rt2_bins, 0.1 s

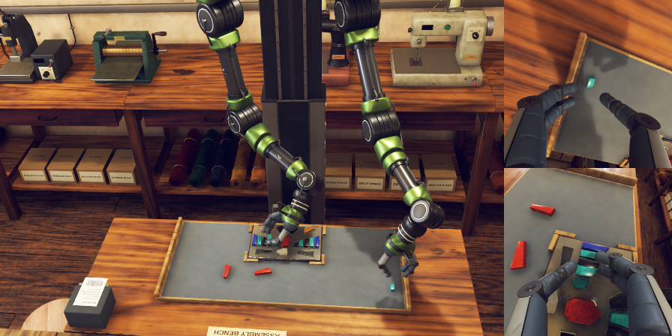R 443 -67 927, 4 -71 -71, -96 -23 17, 27, tips 0 -24 145, 12 18 146, -12 22 147. L 623 343 957, 0 -1 -100, 23 -97 1, 34, tips 0 26 145, 12 -25 146, -12 -25 147. Base. Camera 1913 122 2356, -78 -12 -61, -10 99 -7

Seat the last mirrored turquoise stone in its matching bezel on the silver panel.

0 128 128 126 128 128 128 230 128 128 128 128 128 128 128 128 128 128 128 128 128 128 128 188 128 128 128 128 128 128 128 128 128 128 128 128
